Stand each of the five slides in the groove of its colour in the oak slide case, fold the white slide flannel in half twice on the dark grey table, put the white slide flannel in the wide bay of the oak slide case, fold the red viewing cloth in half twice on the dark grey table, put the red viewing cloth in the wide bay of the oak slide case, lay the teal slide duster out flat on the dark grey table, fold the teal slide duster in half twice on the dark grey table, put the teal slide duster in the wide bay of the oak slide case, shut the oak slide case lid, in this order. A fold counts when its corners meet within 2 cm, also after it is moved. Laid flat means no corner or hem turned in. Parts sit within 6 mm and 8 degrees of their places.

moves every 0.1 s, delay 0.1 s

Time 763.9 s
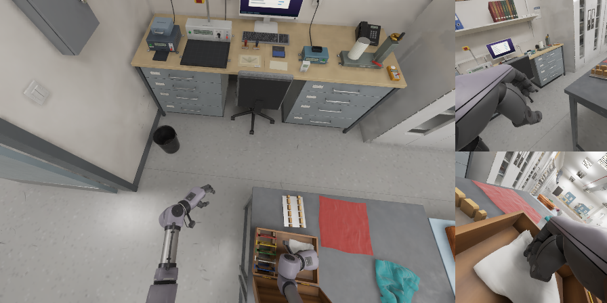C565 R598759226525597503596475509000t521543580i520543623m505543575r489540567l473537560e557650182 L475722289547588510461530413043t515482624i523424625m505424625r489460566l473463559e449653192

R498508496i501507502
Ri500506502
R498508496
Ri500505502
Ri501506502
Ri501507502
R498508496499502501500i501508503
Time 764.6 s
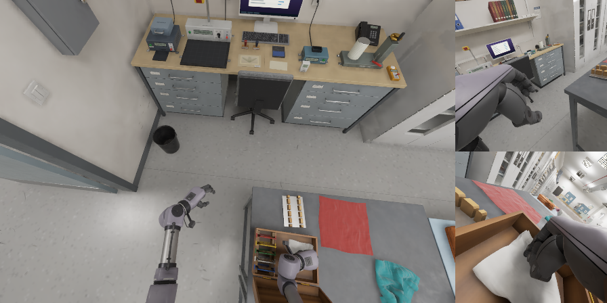C565 R598759226525597503596475509000t521543580i520542623m505543575r489540567l473537560e557650183 L475722289547588510461530413043t515482624i523424625m505424625r489460566l473463559e449653192

R497507496499505501500
R497507497499507501500
R497507497499507501500i501512504
R498505497499508500500i501513504
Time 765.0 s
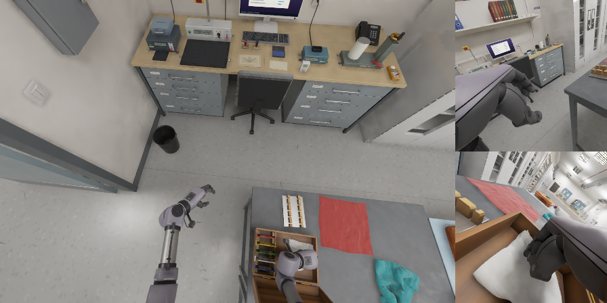C565 R597760226524597502597476502000t521544580i520544623m505543575r489540567l473537560e556650184 L475722289547588510461530413043t515482624i523424625m505424625r489460566l473463559e449653192

R498504497499509500500
R499503499499509500500i501510503
R500501500499509500500
R499500500500510500500i500504501
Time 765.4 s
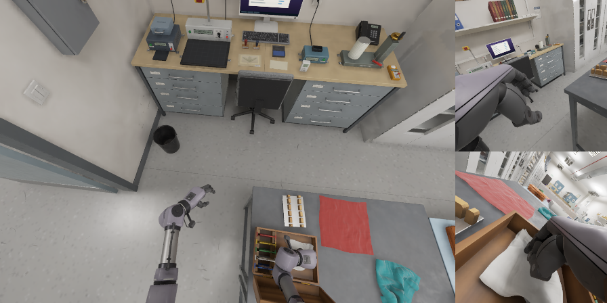C565 R597761225524597498597476490000t521544580i521553627m505543575r489540567l473537560e555651188 L475722289547588510461530413043t515482624i523424625m505424625r489460566l473463559e449652192

R500500500500510500500i500501500
R500500501500509500500i500498499
R500500501500508500500i500499500
R499500500499508500500i500495499
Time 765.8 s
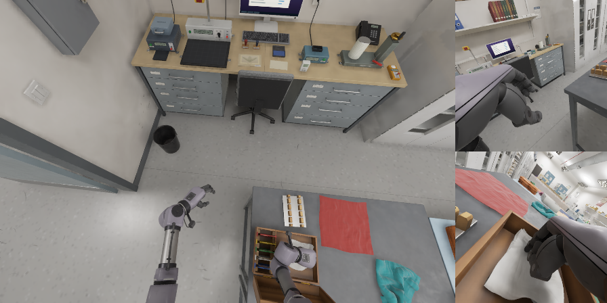C565 R597761226524597495594476477000t521544580i521554626m505543575r489540567l473537560e554652192 L475722289547588510461530413043t515482624i523424625m505424625r489460566l473463559e449652192

R499501500499508500500i500495499
R499501501500507500500i500495498
R500500500500505500500i500496499
R500500500i500497499
